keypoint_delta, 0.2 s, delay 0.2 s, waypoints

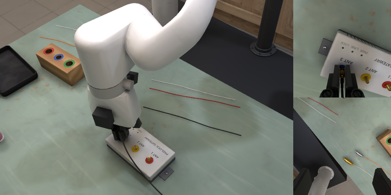R -116 363 716, 14 99 -11, -98 12 -15, 89. L -113 591 438, 0 100 0, 93 0 -36, 8. Camera 653, -6 74 67, 100 9 0

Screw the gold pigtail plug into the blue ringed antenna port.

R500500500 L500500500508500511493500489
